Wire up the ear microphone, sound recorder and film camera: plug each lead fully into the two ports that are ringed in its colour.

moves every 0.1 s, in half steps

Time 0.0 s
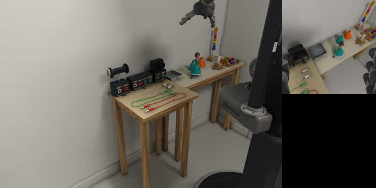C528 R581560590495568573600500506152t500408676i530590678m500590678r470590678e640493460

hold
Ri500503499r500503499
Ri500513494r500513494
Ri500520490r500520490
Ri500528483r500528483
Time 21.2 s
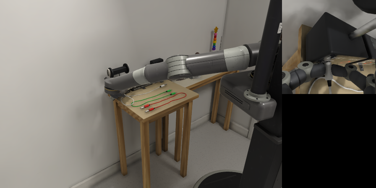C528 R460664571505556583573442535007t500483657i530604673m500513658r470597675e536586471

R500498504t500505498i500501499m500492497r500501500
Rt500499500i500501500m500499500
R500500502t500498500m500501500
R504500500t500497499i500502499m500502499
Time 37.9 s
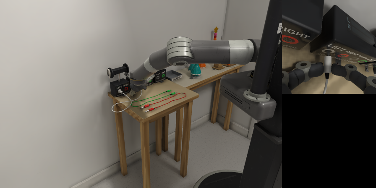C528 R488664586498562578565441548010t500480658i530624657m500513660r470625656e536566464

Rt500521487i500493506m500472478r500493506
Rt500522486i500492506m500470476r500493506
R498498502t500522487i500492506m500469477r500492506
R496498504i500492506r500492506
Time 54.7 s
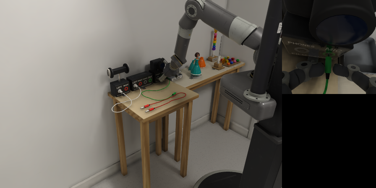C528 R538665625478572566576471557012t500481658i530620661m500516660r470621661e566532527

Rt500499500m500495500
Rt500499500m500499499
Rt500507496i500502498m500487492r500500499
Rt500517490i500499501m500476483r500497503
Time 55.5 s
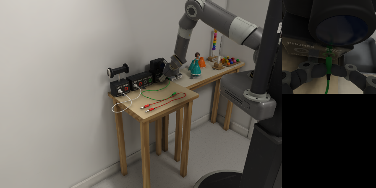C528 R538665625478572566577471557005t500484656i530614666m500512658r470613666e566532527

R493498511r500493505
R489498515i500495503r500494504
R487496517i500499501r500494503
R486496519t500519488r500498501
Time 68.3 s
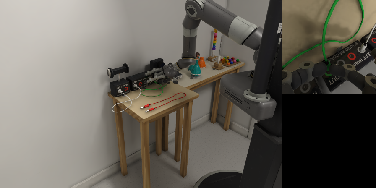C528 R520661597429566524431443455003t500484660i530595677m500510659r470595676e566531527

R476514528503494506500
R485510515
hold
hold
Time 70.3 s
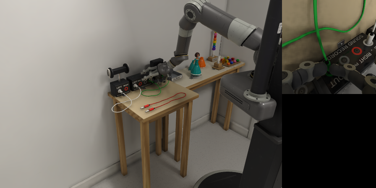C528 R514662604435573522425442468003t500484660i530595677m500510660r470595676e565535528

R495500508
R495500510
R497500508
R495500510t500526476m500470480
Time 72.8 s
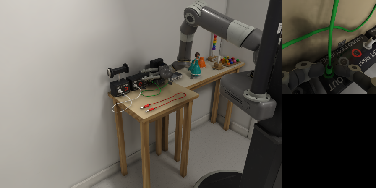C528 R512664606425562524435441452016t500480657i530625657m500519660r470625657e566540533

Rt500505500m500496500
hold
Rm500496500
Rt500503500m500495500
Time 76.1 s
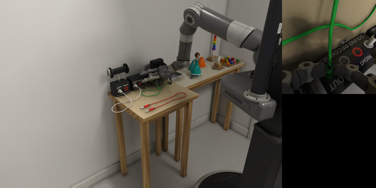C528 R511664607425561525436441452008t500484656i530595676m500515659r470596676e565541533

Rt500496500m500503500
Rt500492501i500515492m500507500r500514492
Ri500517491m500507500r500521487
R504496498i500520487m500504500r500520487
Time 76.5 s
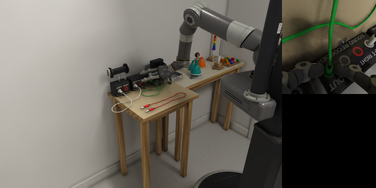C528 R510664607425561525436441452020t500478657i530606671m500521659r470607670e565541533

R515484493i500516489r500514490
R529474485i500513490m500500501r500510492
R534468473502496498500
R529466465503490494500i500503497
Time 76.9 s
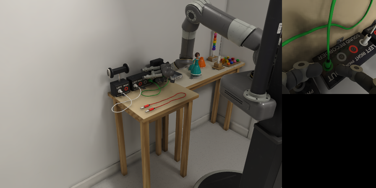C528 R516659604425562524436441451024t500475657i530622660m500523660r470623659e567535531

R517474466505484492500t500500501i500504496r500502498
R507482469507478491500
R503488468509472489500
R501488466509470487500
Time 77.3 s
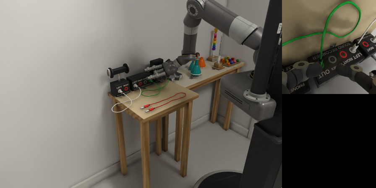C528 R519655596426566516441449437024t500475658i530621660m500523660r470624657e567529527

R499488464511468487500e486490477
R497490466511468489500e486494479
R495494466509468491500e488496483
R493494464509466491500
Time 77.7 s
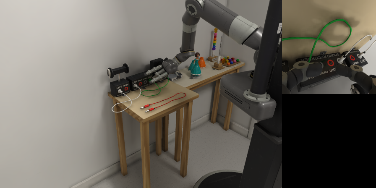C528 R518653588429571505455460420024t500475658i530621660m500523660r470625657e565527523

R495494466509466491500
R493494464509466493500
R493496464510466495500
R493496464508466495500
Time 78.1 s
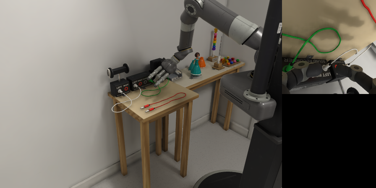C528 R517652580434575492476469408024t500475658i530621660m500523660r470625657e563527520

R493496464508466495500
R493498462508464497500
R493498461508464497500
R493498462508466499500e487506485
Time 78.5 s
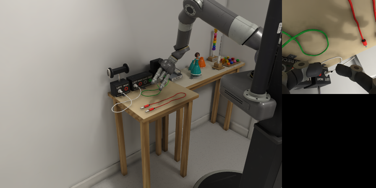C528 R516651571440577480501475403024t500475658i530621660m500523660r470625657e561527517

R493498461506466499500
R494502458506464499500
R492504457504464502500
R492504455504466504500
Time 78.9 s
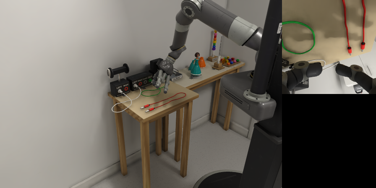C528 R514652562446578468527480406024t500475658i530621660m500523660r470625657e559528514

R492506453504466504500
R492508451504466504500
R492510455502472504500
R490516459500478504500
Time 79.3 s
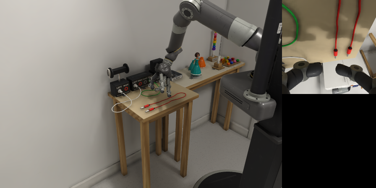C528 R513653551453578458550485415024t500475658i530621660m500523660r470625657e557529512

R486524459500484502500
R485524465500492502500
R492514481e487512489
R500504496500500500500e493506493
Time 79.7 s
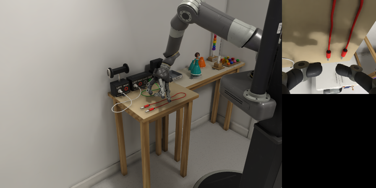C528 R510658544455577455557486419024t500475658i530621660m500523660r470625657e554532509

hold
hold
R489518491
R476538480
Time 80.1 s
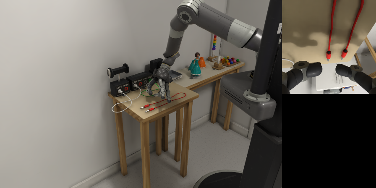C528 R510659543455577455557485419024t500475658i530621660m500523660r470625657e553533509

R472544474
R476538476
R484532481502502500500
R487526487
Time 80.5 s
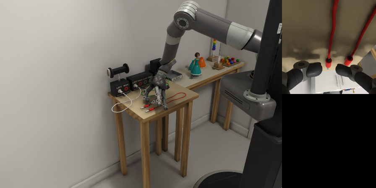C528 R504668538455577455557486419024t500475658i530621660m500523660r470625657e550539507

R489518489
R491514491
hold
hold
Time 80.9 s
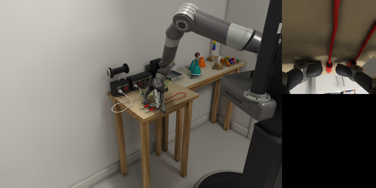C528 R503671536455578456556486419023t500476657i530621660m500523660r470625657e549541507

R500504498
Rt500503501i500503497m500495500
Rt500504501
Rm500495500
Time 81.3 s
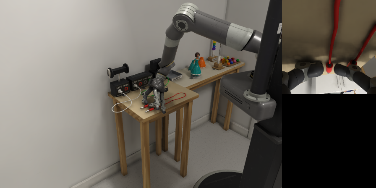C528 R502671537455578456556486419017t500479657i530621661m500519660r470625657e549541507

R500502498498500498500t500503501m500495500
Rt500503501m500495500
Rm500495500
Rt500503500m500495499
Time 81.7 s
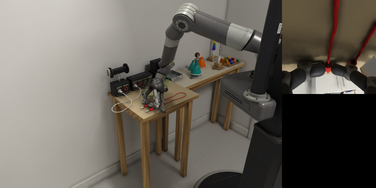C528 R502671536455578456556486419009t500482658i530620661m500513660r470625657e549541507

Rt500504500m500495500
Rt500499500m500499500
Rt500501499i500503497m500495497r500498502
Rt500504497i500499501m500491494r500493506
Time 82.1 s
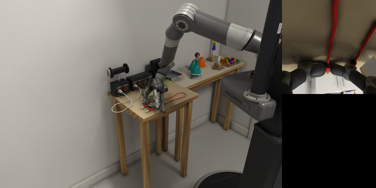C528 R502671536456578455556486419007t500482657i530620661m500512660r470624658e549541507

Rt500506496i500495504m500489493
Rt500506497i500493505r500492506
R502494500t500507497i500492506m500488493r500492506
R502484500i500492505r500492506
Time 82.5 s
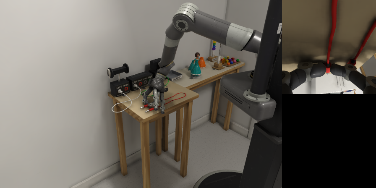C528 R502670536456578455556485419007t500482658i530612667m500512660r470614666e549540506

R500474500t500506497i500492505m500490494r500492505
R500468500t500504498m500493496r500492505
R502468500t500503499i500494504m500494497r500492505
R502472500i500495503r500492505
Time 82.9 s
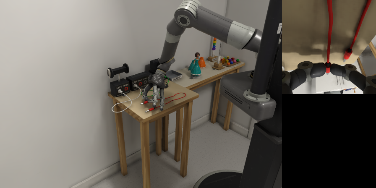C528 R503664536456578455556485419007t500482658i530604672m500512660r470604672e550535505

R500484500
Ri500499500e497500494
hold
R500500500i500499500
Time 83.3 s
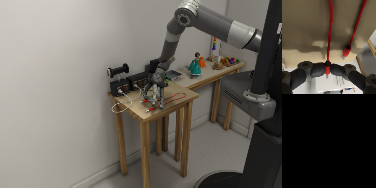C528 R502662536456578455556485419006t500482658i530602673m500512660r470600674e550534504

R500498502t500505497m500493496r500501499
R501490506498506498500t500508495m500488493r500502498
R503480512498516496500t500511494i500499500m500484490r500500499
R504480520497522494500i500497501m500483490r500497501
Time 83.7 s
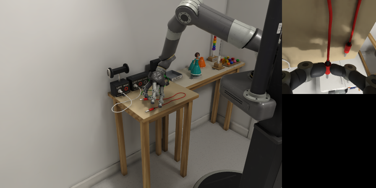C528 R503660538454578458549483415006t500482658i530599674m500512660r470600673e551532504

R504486524495526492500t500513493i500496502m500481489r500496502
R502492528493530493500t500515491m500478486r500496502
R505492530493532493500t500517489m500475483
R505492530491534493500t500519487i500498501m500472479r500498501
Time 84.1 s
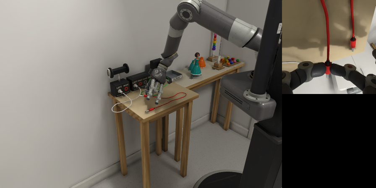C528 R503658545449579465527476407006t500482659i530596676m500512660r470596675e553529505

R505494530491534493500t500521485m500469476r500498501
R503498532491534493500t500523483m500466473e502496500
R503498532492534495500
R503498530492534497500
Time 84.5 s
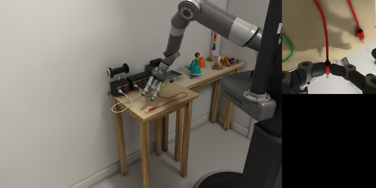C528 R504657552445579474500469405006t500482659i530595676m500511660r470595676e554528506

R505498532492534497500m500467474
R503500532492534497500
R501500532492534497500
R503500534490534499500
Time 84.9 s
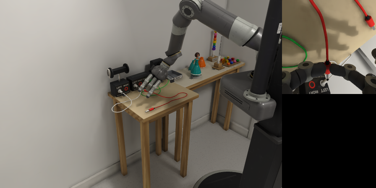C528 R504657559441579483475463411006t500482659i530595676m500511660r470595676e556527507

R503500534490534499500
R501502534490534499500e501504508
R499504536490534501500e501506508
R501506538490534503500e503506514
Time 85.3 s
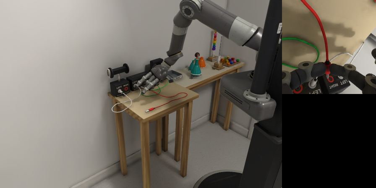C528 R504658567438578493452455424006t500482659i530595676m500511660r470595676e557527510

R502504540488532503500e505506516
R500506540488532503500
R498508540490532503500
R496510541492528503500
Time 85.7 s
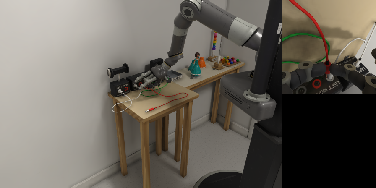C528 R503659577436577501437448442006t500482659i530595676m500511660r470595676e558529514

R493510539492520505500
R491512537496514502500
R489514533498508502500t500522483i500499500m500469477r500499500
R492510519t500523483
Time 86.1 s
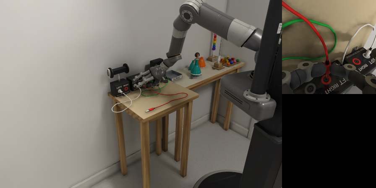C528 R501662584435576505433445450006t500482659i530594676m500511660r470594676e558534518

Rt500520485i500498501m500473481r500498501
Rt500518489i500494503m500474483r500494503
Rt500515491m500479487
Rt500513492i500498501m500481489r500498501
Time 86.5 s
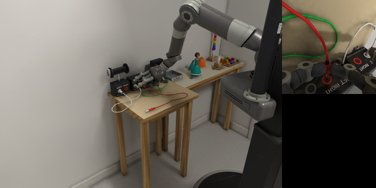C528 R501662584435576505433445450005t500482660i530589679m500511661r470589679e558534519

Ri500502499r500502499
R498498502498502498500i500504498r500504498
R494498505498504496500
R493498509498506496500
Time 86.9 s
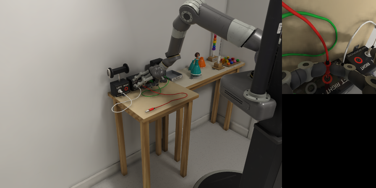C528 R500662585436577505431446452006t500482659i530593677m500511661r470592677e558534518

R493500509498504498500
R495500508i500501499r500502499
R495500508
R495498508
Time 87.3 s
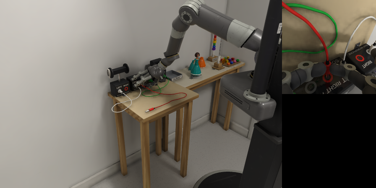C528 R499662587437577505430446453006t500482659i530593676m500511661r470594676e557535519

R495498507
R497500506
R497500506
R496500504
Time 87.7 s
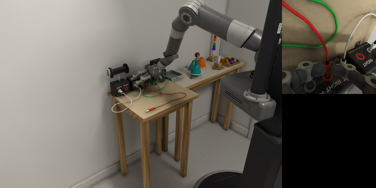C528 R498662588437577505430446453006t500482659i530594676m500511661r470594676e557536519

R497500506
R497500506t500515491i500501500m500478486
R495500508t500518489m500474483
R495500510t500520487m500471479
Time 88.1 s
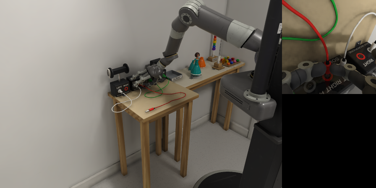C528 R497662589437577505430446453006t500482659i530595676m500511661r470594676e557537520

R493498513t500522485m500468476
R493500511t500524483m500466473
R493500511t500525482m500464471
R493498511
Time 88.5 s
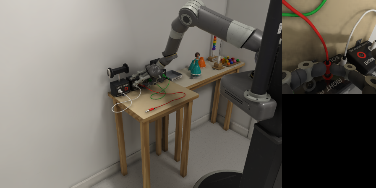C528 R496662590437577505430446453005t500482660i530595676m500511661r470594676e557538520

R493498511
hold
hold
hold
hold
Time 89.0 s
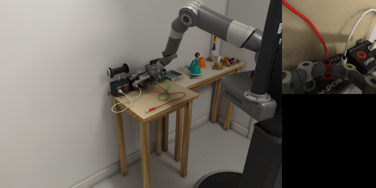C528 R496662590437577505430446453005t500482660i530595676m500511661r470594676e557538520

R497500506t500522484i500504498m500468475r500504498e496504498
R498500502t500511492i500515492m500484488r500516492e496502496
R498500502502502502500t500499498i500521488m500503497r500520489e498500496
R498500502504504504500t500495499i500522486m500509499r500522486
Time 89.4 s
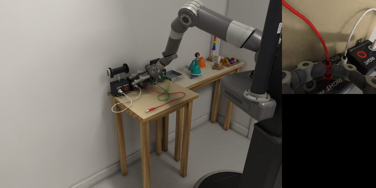C528 R496662590436577507430446454007t500482658i530611667m500512659r470611668e557538520

R496502502513506509500t500495499i500517487m500510500r500516489
R496506498519510514500t500495499r500511491
R498508498522514516500t500496499m500503500
R500510500523514516500
